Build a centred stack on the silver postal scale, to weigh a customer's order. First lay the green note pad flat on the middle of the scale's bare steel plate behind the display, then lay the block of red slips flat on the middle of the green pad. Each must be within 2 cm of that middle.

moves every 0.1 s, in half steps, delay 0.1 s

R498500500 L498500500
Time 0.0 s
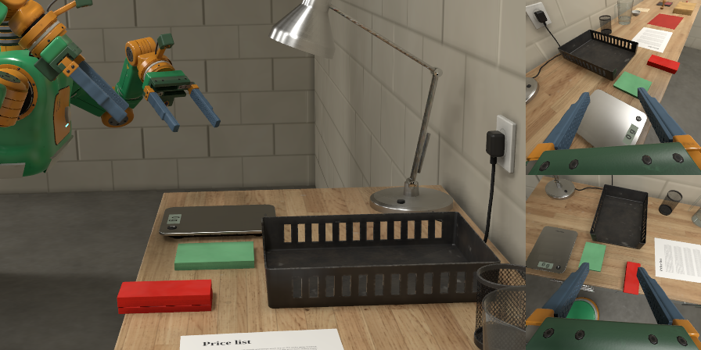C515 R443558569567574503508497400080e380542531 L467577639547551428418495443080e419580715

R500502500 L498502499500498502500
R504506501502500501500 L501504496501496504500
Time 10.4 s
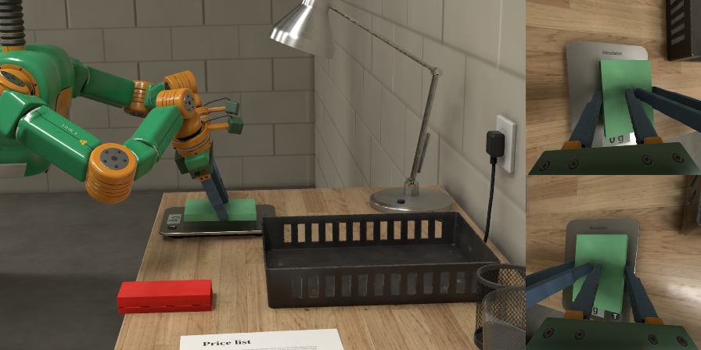C515 R481615628532590531498533406039e437580568 L480615644532589468502465406039e434574704

R509516529505502497500 L511516512
R502514516 L502514500496502499500
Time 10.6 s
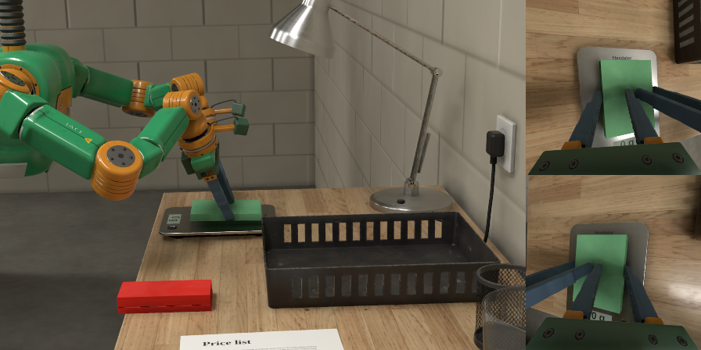C515 R483617630533589531498534406038e437581571 L482617647533589468502465406039e433574706

R497510507506500499500 L499510494
R498504500 L497504497
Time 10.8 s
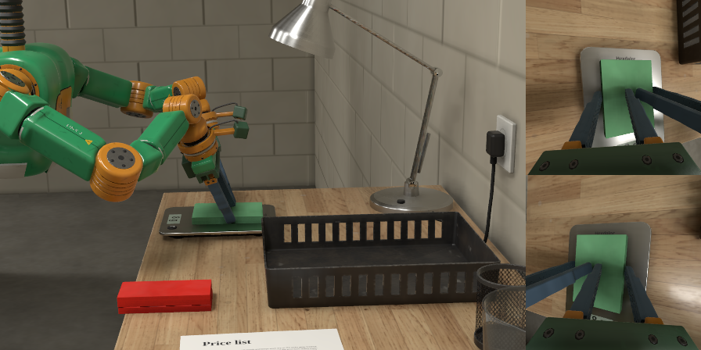C515 R483618630533589532498534406038e437582571 L482618647533589467501465406038e432575706

R497500497 L498502500
R498500492 L497500505
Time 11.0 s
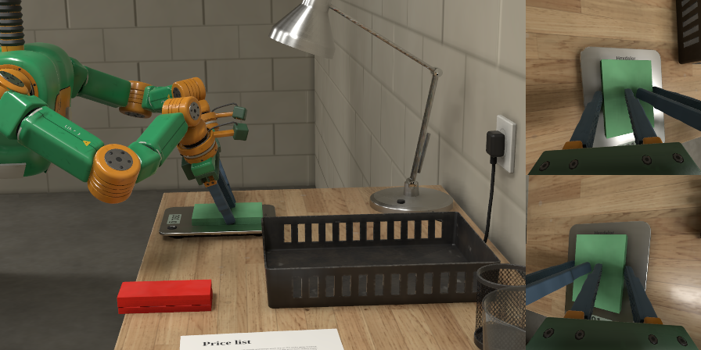C515 R483618630533588533498536407036e437582570 L482618647532588466501464407037e432575707

R499498488502500500510 L498498511
R498498490500500500500
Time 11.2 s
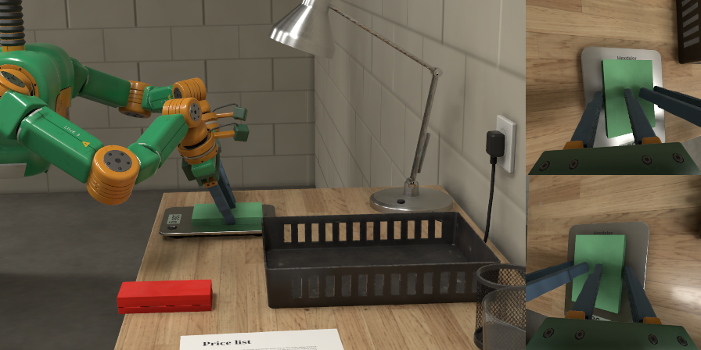C515 R483618629533588534498536407039e436582568 L482618648532588466501463407036e431575708

R497498495500500500497
hold
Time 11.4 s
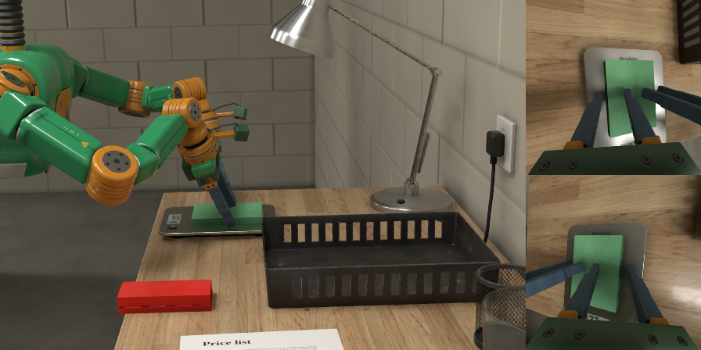C515 R483618628533588534498536407039e436582568 L482618648532588466501463407036e431575708

hold
R498500500
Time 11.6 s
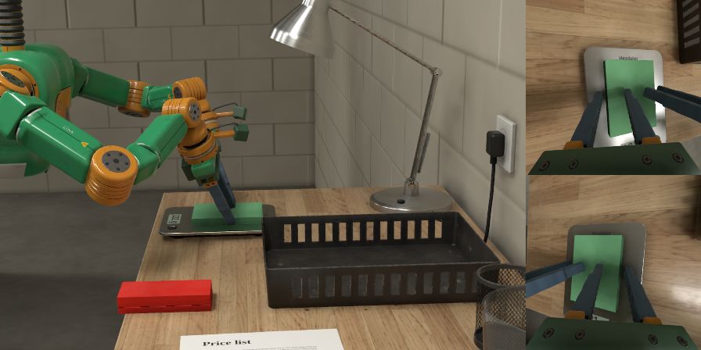C515 R483618628533588534498536407036e436582568 L482618648532588466501463407036e431575708

hold
hold
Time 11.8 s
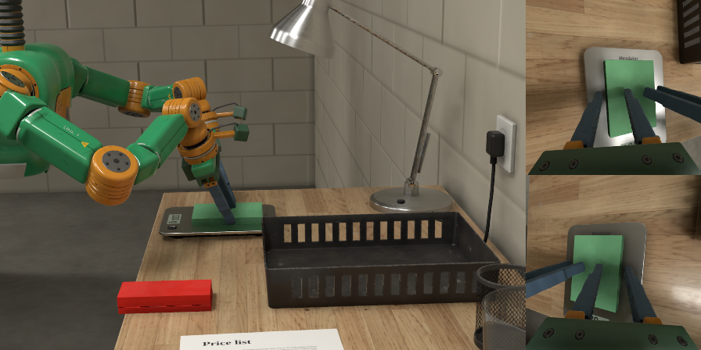C515 R483618629533588534498536407036e436582568 L482618648532588466501463407036e431575708

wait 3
R497500497 L498498499
hold
R497500497
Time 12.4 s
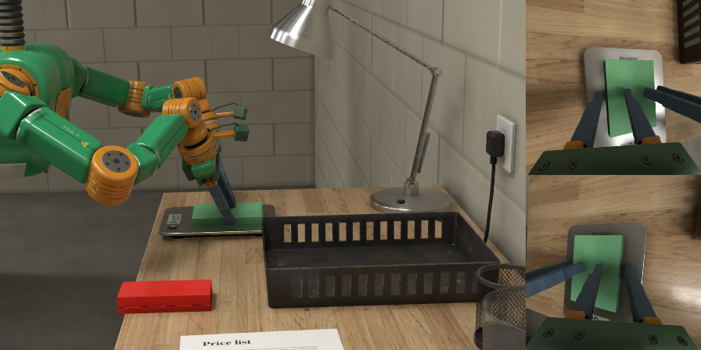C515 R483618628533588534498536407036e436582568 L482618648532588466501463407036e431575708

L498500499
hold
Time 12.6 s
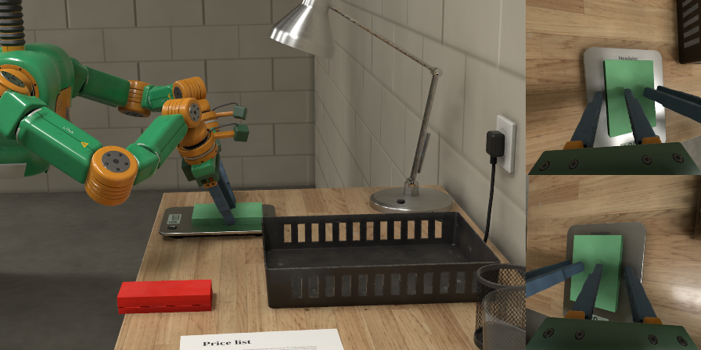C515 R483618628533588534498536407036e436582568 L482618648532588466501463407036e431575708

hold
R498492499 L498492500
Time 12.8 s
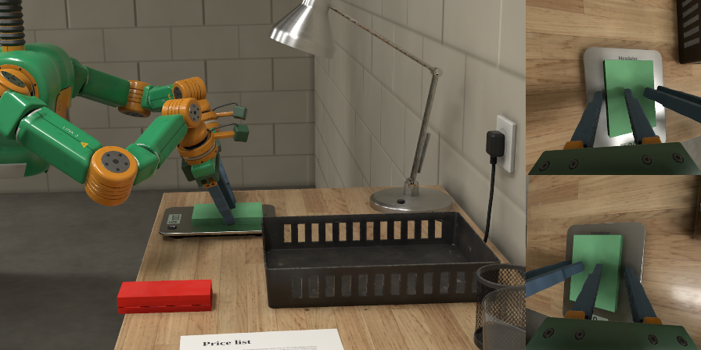C515 R483618628533588534498536407036e436582568 L482618648532588466501463407036e431575708

R497486497 L497484503
R497478486498500500500 L496474511
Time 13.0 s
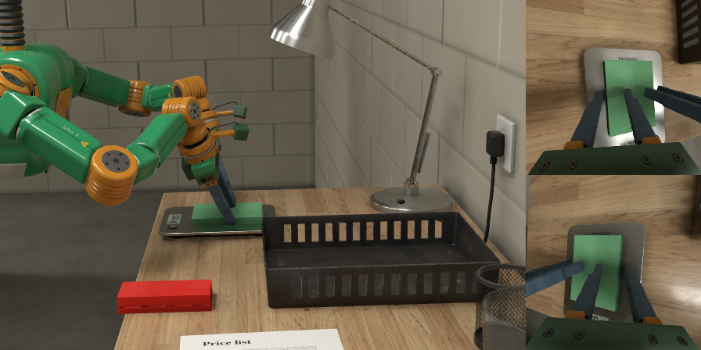C515 R483617628533588534498536407036e436581568 L482616649532588466501463407036e431574708

R496474474494498499500 L499464521
R494474456487496497500 L498454537
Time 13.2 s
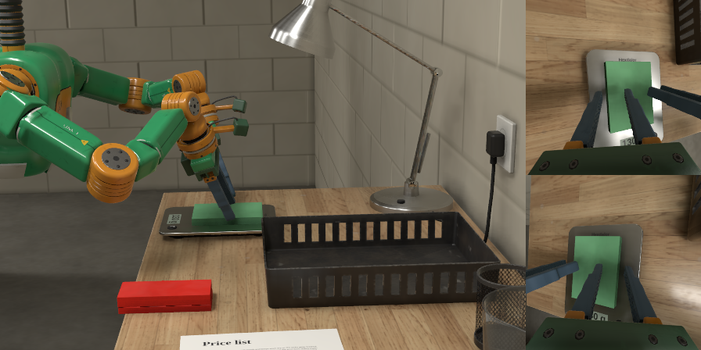C515 R482614625533589532498535406036e437580566 L482612651533588466501463407036e431572709

R491478436482494494540 L498450552
R487484419476492493540 L499448566
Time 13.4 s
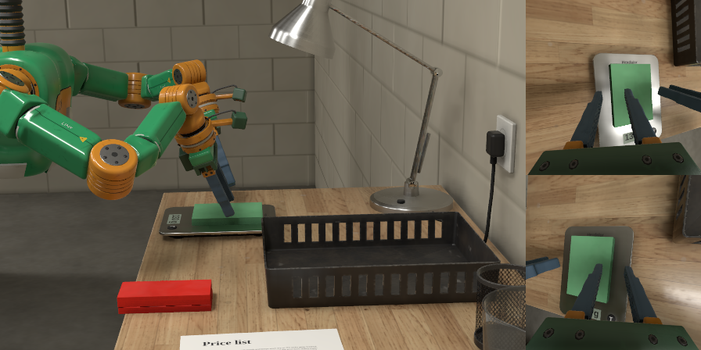C515 R482612621534590528500530405036e437579565 L482608655533588466501463407036e430571711

R483492403471492492540 L499450574
R482498395471492490521 L498456572
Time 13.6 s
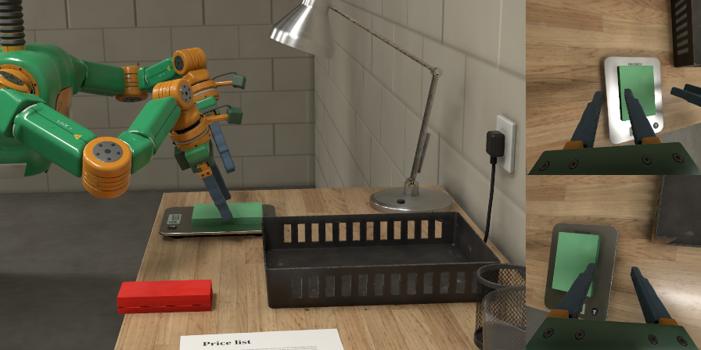C515 R481610612536591521504521402070e436577560 L482603663533588465501463407036e428567715

R479500394471494492500 L498464560
R477502392472494494500 L499474541
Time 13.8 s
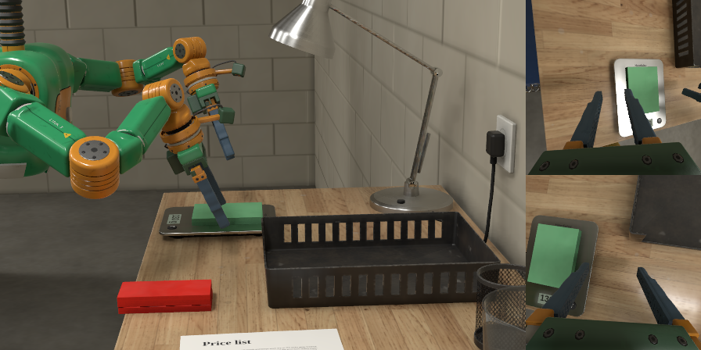C515 R479610600539591513508511401080e432575554 L482598670533588465500463407036e425565718

R475502393474496494500 L498486525
R471504396478498495500 L498494511
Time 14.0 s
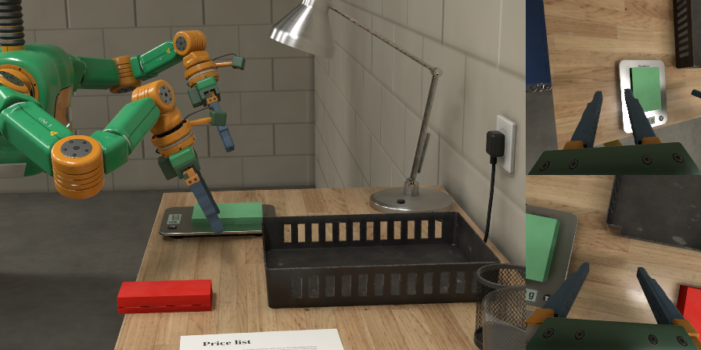C515 R476610589541591505510501401080e428573547 L482596674533588465500463407036e423563720

R468504399483500496500
R462506400487500499500
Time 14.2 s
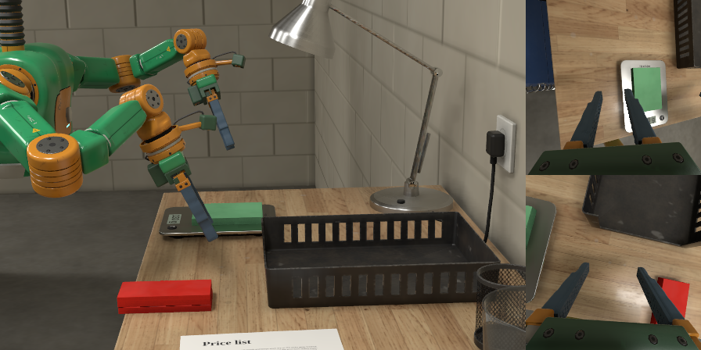C515 R473610578543590499510494401080e421571540 L482595675533588465500463407036e422562720

R457508403492502500500
R454510410496506501500
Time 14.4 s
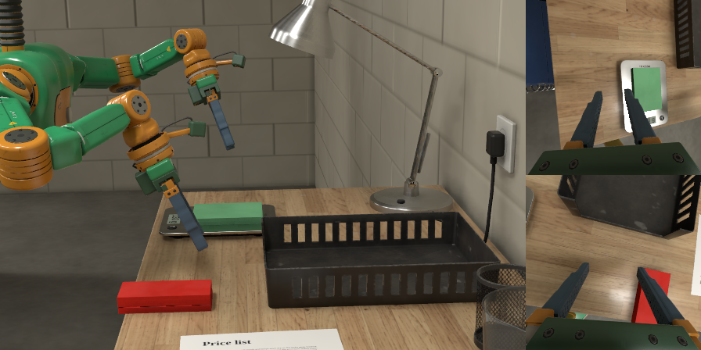C515 R468611565544590495510490401080e406563532 L482595675533588466500463407036e423562720

R452512417501510504500
R450512427506512507500
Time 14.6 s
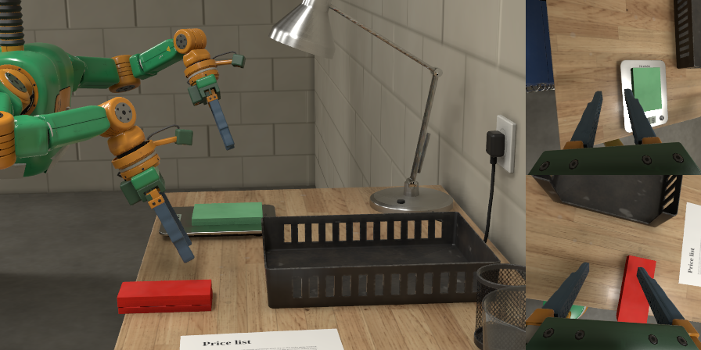C515 R463612556543590494507491401080e397554529 L482595675533588466501463407036e423562720

R450512438510512508500
R456512451512510507500
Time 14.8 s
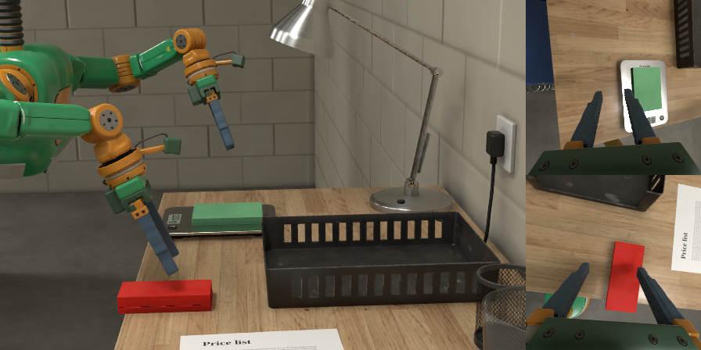C515 R458614549540592496503495400080e390546529 L482595675533588466501464407036e423562720

R462510462510510506500
R477504479505506503500
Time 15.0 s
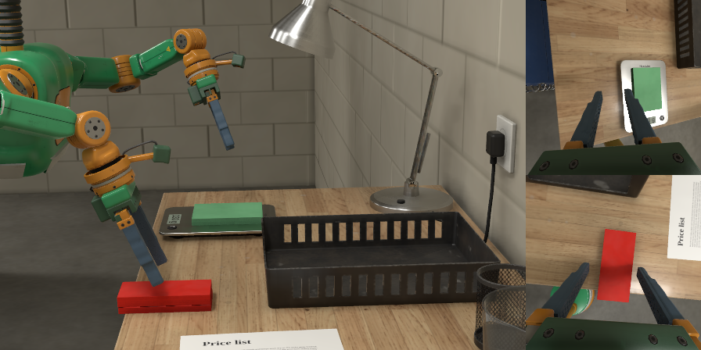C515 R455615546539592499501498400080e388543530 L482595675533588466501464407036e423562720

R490500494502502501500
hold
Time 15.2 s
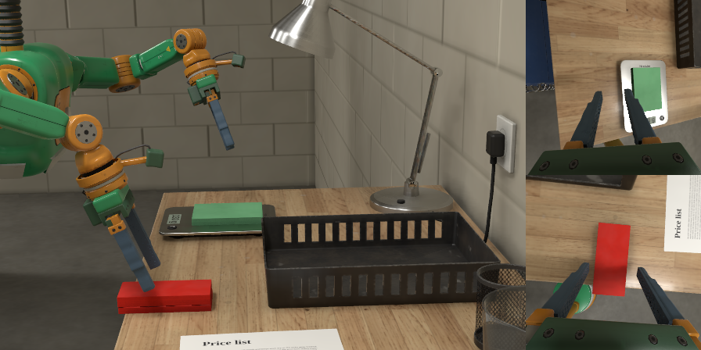C515 R453615544538593500499500400080e385540531 L482595675533588466501464407036e423562720

hold
hold
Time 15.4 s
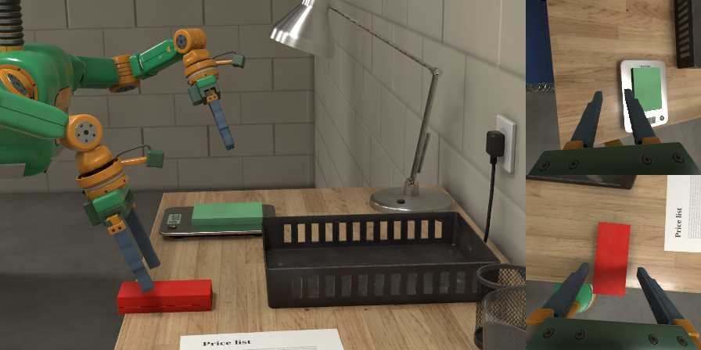C515 R453615544538593500499500400080e385540531 L482595675533588466501464407036e423562720

hold
R499500502 L497500503
hold
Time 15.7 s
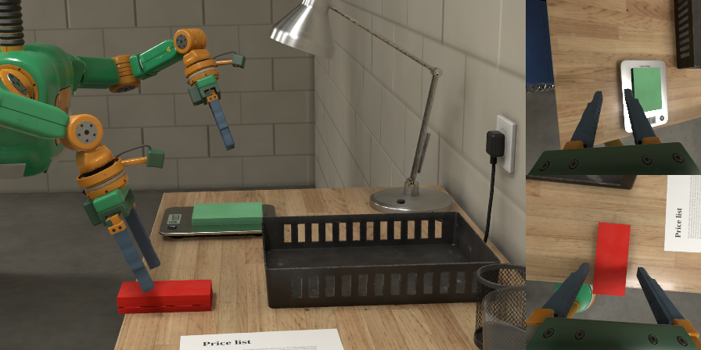C515 R453615544538593500499500400080e385540531 L482595675533588466501464407036e423562720

R499500502 L499500502
hold
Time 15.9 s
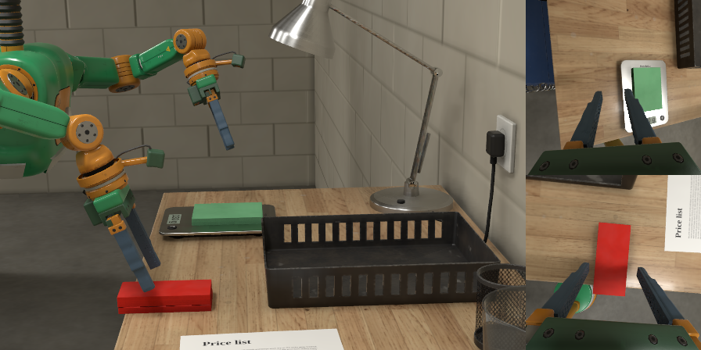C515 R453615544538593500499500400080e386540531 L482595675533588466501464407036e423562720

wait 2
R500506502
R505514503
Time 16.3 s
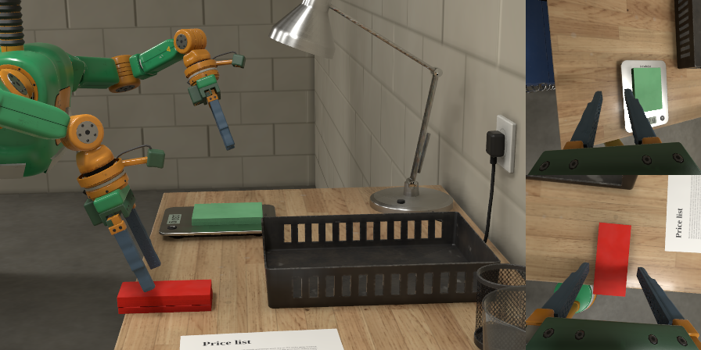C515 R453615544538593500499500400080e386541531 L482595675533588466501464407036e423562720

R511524502
R515532503
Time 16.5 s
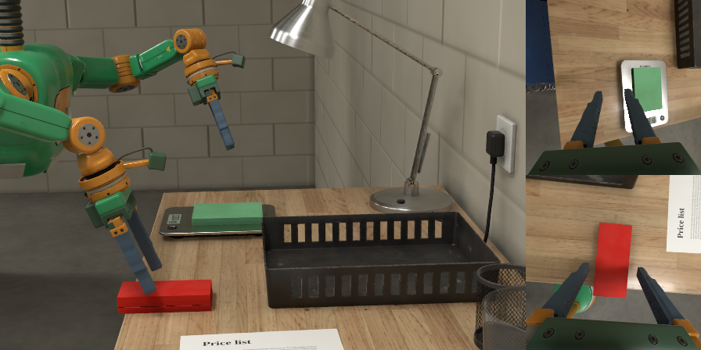C515 R454617545538593500499500400080e388543530 L482595675533588466501464407036e423562720

R515536505
R513532503
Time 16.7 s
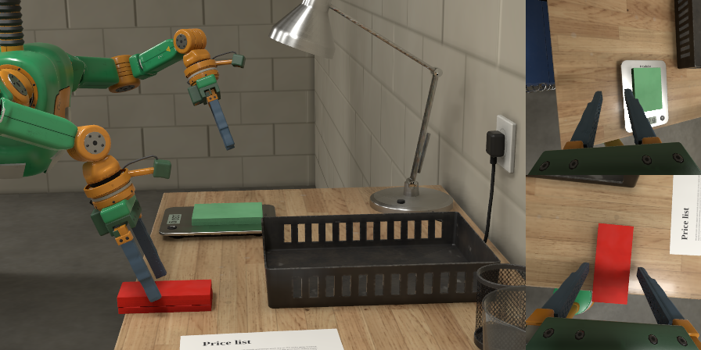C515 R456621545537593500499500400080e390547529 L482595675533588466501464407036e423562720

R506518501
hold
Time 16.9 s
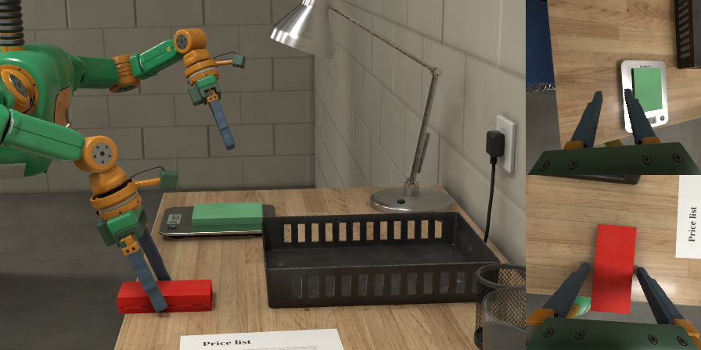C515 R458625545537593500499500400080e392548529 L482595675533588466501464407036e423562720

hold
R499498502500498500460
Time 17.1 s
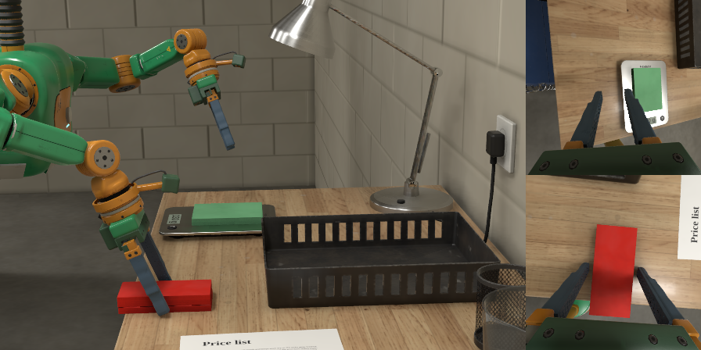C515 R458625545537593500499500400080e392548529 L482595675533588466501464407036e423562720

R499500502500498500460
R498500500500500500460
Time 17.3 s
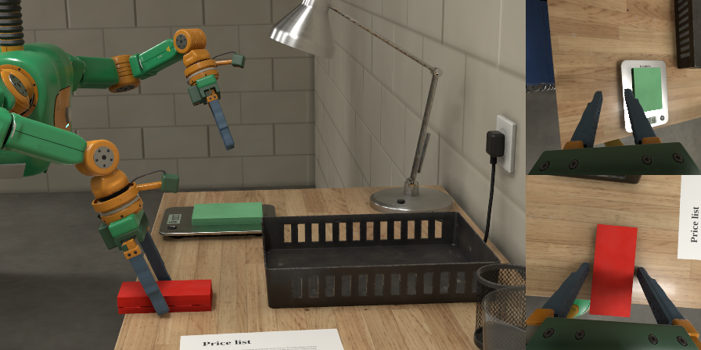C515 R458625545537593500500500400068e392549529 L482595675533588466501464407036e423562720

R498500500500500500490
R498498500500500500490
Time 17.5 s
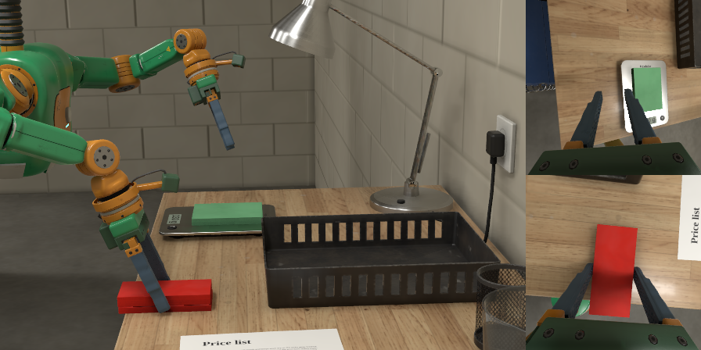C515 R458625545537593500499500400065e392548529 L482595675533588466501464407036e423562720

R498490500500500500490
R498480500
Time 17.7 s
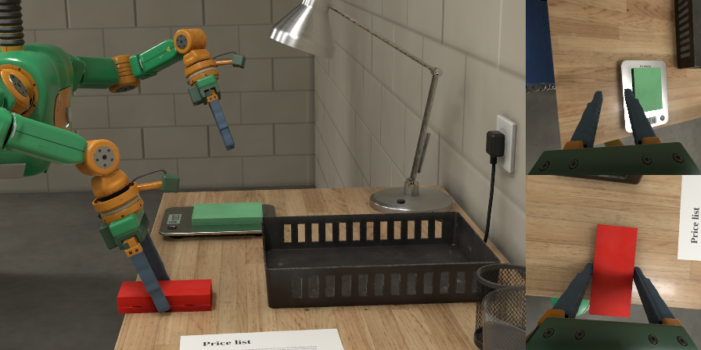C515 R458624545537593500499500400065e392548529 L482595675533588466501464407036e423562720

R498464500
R496450501
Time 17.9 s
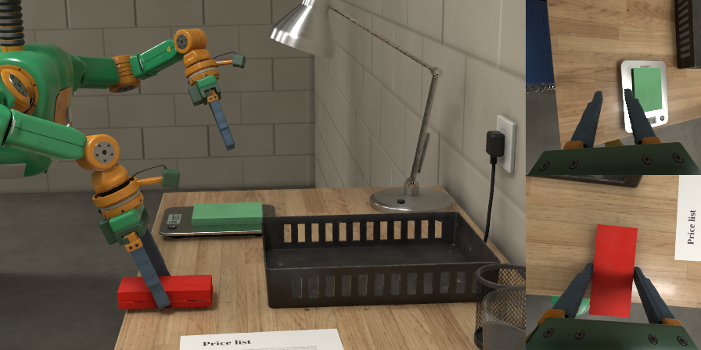C515 R458621545537593500499500400065e391547529 L482595675533588466501464407036e423562720

R499446502
R499450502
